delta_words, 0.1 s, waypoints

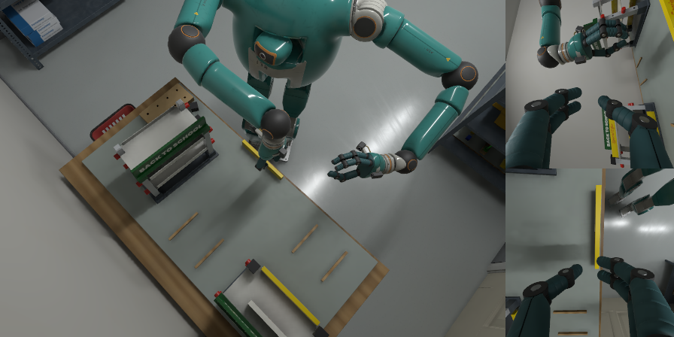R 65 959 372, 0 100 0, 67 0 74, 20, tips 0 -19 145, 12 18 146, -12 18 146. L 246 893 321, -95 -24 -19, -17 94 -30, 24, tips 0 21 146, 12 -20 147, -12 -20 147. Base. Camera 1092, 1 94 34, 100 -1 0

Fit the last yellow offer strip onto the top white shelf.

R down 1 near 1 tipaway 0 close 1t500500500i500501500m500500500 L right 1 down 1 near 2 tipaway 0t500500500i500501499m500500500 B461488475
